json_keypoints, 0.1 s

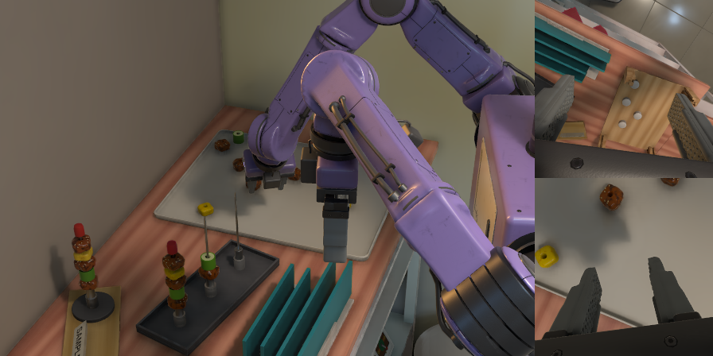R 504 -368 102, 15 -52 -84, -96 -27 0, 48. L 342 165 402, 0 0 -100, 0 100 0, 94. Base. Camera 313 1070 1089, 11 -82 -56, -99 -11 -3
{"right": {"points": [486.5, -305.8, 203.3, 537.1, -358.8, 102.3, 471.6, -377.5, 102.3]}, "left": {"points": [341.9, 164.7, 522.3, 341.9, 221.6, 402.2, 342.0, 107.6, 402.3]}, "base": [0.0, 0.0, 0.000]}

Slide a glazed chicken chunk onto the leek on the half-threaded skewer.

{"right": {"points": [527.8, -373.0, 188.0, 566.5, -436.1, 87.6, 498.5, -441.0, 87.6]}, "left": {"points": [341.8, 164.8, 522.3, 341.7, 221.8, 402.3, 341.8, 107.8, 402.3]}, "base": [-0.1, 0.0, 0.000]}
